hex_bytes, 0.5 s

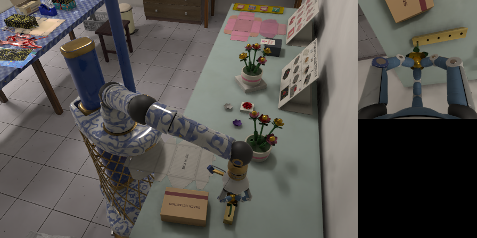R 151 903 502, 0 100 -1, 85 0 52, 15, tips 0 -16 133, 14 8 133, -13 7 133. Base. Camera 1085, -3 70 71, 100 5 0

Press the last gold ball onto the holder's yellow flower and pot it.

7FC7FD712800800800FEB800800800800800800800800800800800800
